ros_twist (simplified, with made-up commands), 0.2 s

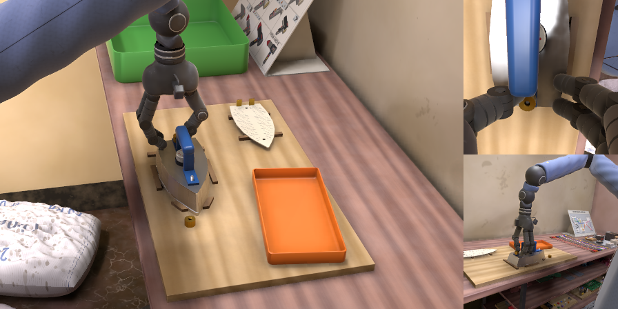R 594 -35 90, 1 1 -100, -99 15 -1, 30, tips 0 -28 176, 15 23 177, -15 25 177. Base. Camera 220 -1218 830, 34 78 -53, 93 -38 3

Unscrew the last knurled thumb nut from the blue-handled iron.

twist: {linear: {x: 0.009, y: 0.074, z: -0.003}, angular: {x: -0.03, y: 0.00, z: 0.03}}
gripper: {position: 0.038}
thumb: {thumb_x: 0.000, thumb_y: -0.007, thumb_z: 0.001}
index: {index_x: 0.000, index_y: 0.000, index_z: 0.000}
middle: {middle_x: 0.000, middle_y: -0.005, middle_z: 0.002}
cmd_vel: {linear: {x: 0.000, y: 0.000}, angular: {z: 0.00}}
